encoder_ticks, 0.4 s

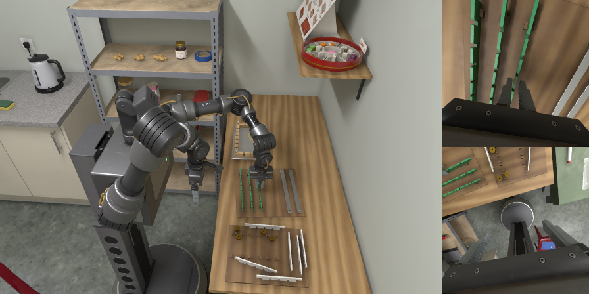R joints 154 2 -115 134 -29 32 -134, 289 -40 331, 0 0 -100, 0 -100 0, 110. L joints 91 32 -112 95 -69 -1 70, 530 255 47, 0 0 -100, 99 12 0, 15. Torso joints 740. Base. Camera 482 -855 1268, -10 75 -66, 99 12 -1
3803,2070,738,3576,1722,2415,523,110,3082,2407,775,3127,1265,2038,2846,15,740,0,0,2048

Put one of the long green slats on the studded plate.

3801,2068,737,3577,1722,2412,524,110,3065,2401,759,3112,1290,2026,2838,15,742,0,0,2048
